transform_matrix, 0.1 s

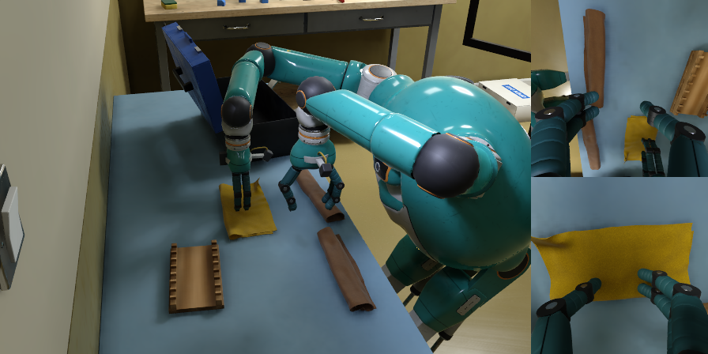R 504 -80 37, 0 2 -100, 3 100 2, 50, tips 0 -34 146, 12 33 147, -12 33 147. L 398 169 169, 0 -1 -100, 100 -1 0, 57, tips 0 38 146, 12 -37 147, -12 -36 147. Base. Camera 688 1075 788, -18 -84 -51, -98 21 0
right matrix: -0.999 0.033 0.001 0.504 0.033 0.999 0.023 -0.080 0.000 0.023 -1.000 0.037; gripper: 0.050; thumb: 0.000 -0.034 0.146; index: 0.012 0.033 0.147; middle: -0.012 0.033 0.147
left matrix: 0.008 1.000 0.004 0.398 1.000 -0.008 -0.015 0.169 -0.015 0.004 -1.000 0.169; gripper: 0.057; thumb: 0.000 0.038 0.146; index: 0.012 -0.037 0.147; middle: -0.012 -0.036 0.147
base: 0.000 0.000 0.000

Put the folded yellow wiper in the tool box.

right matrix: -1.000 0.020 0.003 0.505 0.020 1.000 0.023 -0.079 -0.002 0.023 -1.000 0.035; middle: -0.012 0.033 0.146
left matrix: 0.012 1.000 0.006 0.397 1.000 -0.012 -0.003 0.169 -0.003 0.006 -1.000 0.169; middle: -0.012 -0.036 0.146
